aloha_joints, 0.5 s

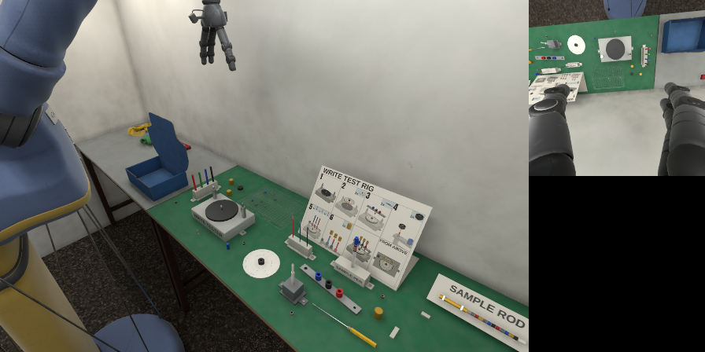R joints 140 22 -119 105 -71 42 78, 693 -64 1471, 0 0 -100, 0 100 0, 152, tips 0 -92 177, 15 90 178, -15 90 178. Torso joints 880. Base. Camera 183 -1046 1653, 48 70 -52, 80 -59 -5
[2.449, 0.387, -2.076, 1.837, -1.240, 0.737, 1.365, 1.00, 0.000, -0.092, 0.177, 0.015, 0.090, 0.178, -0.015, 0.090, 0.178, 0.880, 0.000, 0.000, 0.000]

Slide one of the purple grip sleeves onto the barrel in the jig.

[2.417, 0.385, -2.049, 1.877, -1.221, 0.700, 1.427, 0.89, 0.000, -0.080, 0.177, 0.015, 0.078, 0.178, -0.015, 0.078, 0.178, 0.880, 0.000, 0.000, 0.000]
